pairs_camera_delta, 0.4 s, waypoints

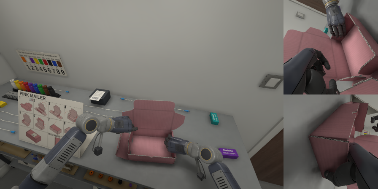R 171 273 713, 6 7 100, -100 3 6, 5, tips 16 38 124, 21 58 125, 4 58 125, -13 56 122, -28 55 109. L -73 188 659, 9 40 91, -99 15 3, 15, tips 17 -26 106, 17 -67 108, 7 -44 74, -10 -41 65, -22 -40 59. Base. Head 7 38. Camera 1533, 0 -79 -62

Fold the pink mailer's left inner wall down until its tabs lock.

R: position x=+0 y=-1 z=-1 rotation rx=+0.0 ry=+0.0 rz=+0.1 grip=-5 thumb thumb_x=+4 thumb_y=+35 thumb_z=-18 index index_x=-1 index_y=-18 index_z=-8 middle middle_x=+0 middle_y=-10 middle_z=-5 ring ring_x=+1 ring_y=-5 ring_z=-1 little little_x=+0 little_y=-1 little_z=-1 | L: position x=+0 y=-4 z=+2 rotation rx=+2.4 ry=-0.1 rz=+0.8 grip=-1 thumb thumb_x=+0 thumb_y=+0 thumb_z=+0 index index_x=-1 index_y=-1 index_z=+0 middle middle_x=+0 middle_y=+0 middle_z=+0 ring ring_x=+0 ring_y=+0 ring_z=+1 little little_x=+0 little_y=+0 little_z=+0 | base forward=+0 left=+0 turn_left=+0.0
